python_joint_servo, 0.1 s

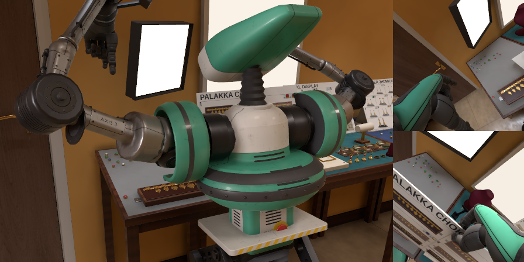R joints 124 68 -76 122 -82 100 -129, 397 -215 325, -19 -1 -98, 98 8 -19, 0, tips 16 37 124, 21 49 125, 5 49 123, -13 47 122, -27 48 108. L joints 46 117 21 114 123 -96 31, 294 315 466, 0 0 -100, -100 0 0, 72, tips 15 12 123, 15 -105 124, 6 -43 75, -10 -40 66, -22 -39 59. Torso joints 220. Base. Camera -680 483 600, 87 -39 -31, -40 -92 2
right.servo_j([2.164, 1.182, -1.321, 2.125, -1.430, 1.743, -2.256])
right.gripper.move(0.000)
right.move_thumb(0.016, 0.037, 0.124)
right.move_index(0.021, 0.049, 0.125)
right.move_middle(0.005, 0.049, 0.123)
right.move_ring(-0.013, 0.047, 0.122)
right.move_little(-0.027, 0.048, 0.108)
left.servo_j([0.807, 2.038, 0.362, 1.997, 2.153, -1.683, 0.543])
left.gripper.move(0.072)
left.move_thumb(0.015, 0.012, 0.123)
left.move_index(0.015, -0.105, 0.124)
left.move_middle(0.006, -0.043, 0.075)
left.move_ring(-0.010, -0.040, 0.066)
left.move_little(-0.022, -0.039, 0.059)
torso.move(0.220)
base.move(0.000, 0.000, 0.000)

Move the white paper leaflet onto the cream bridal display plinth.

right.servo_j([2.204, 1.321, -1.359, 2.098, -1.430, 1.748, -2.409])
right.move_thumb(0.019, 0.068, 0.108)
right.move_index(0.019, 0.031, 0.116)
right.move_middle(0.004, 0.046, 0.121)
right.move_ring(-0.012, 0.044, 0.120)
left.servo_j([0.807, 2.041, 0.365, 1.994, 2.155, -1.684, 0.542])
left.move_index(0.015, -0.106, 0.124)
left.move_middle(0.006, -0.043, 0.074)
left.move_ring(-0.010, -0.041, 0.066)
left.move_little(-0.021, -0.039, 0.059)
torso.move(0.219)
